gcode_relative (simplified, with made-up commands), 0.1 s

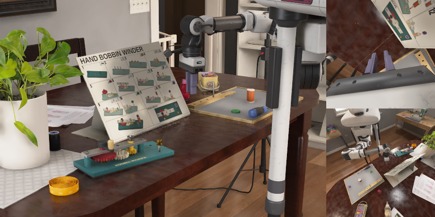R 539 240 127, 1 0 -100, 100 3 1, 20. Base. Camera -1139 999 583, 90 -35 -27, -37 -93 -1

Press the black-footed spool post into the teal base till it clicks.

G91 G1 X18.2 Y-15.2 Z0.2 A0.1 B0.1 C-3.3 S20.1
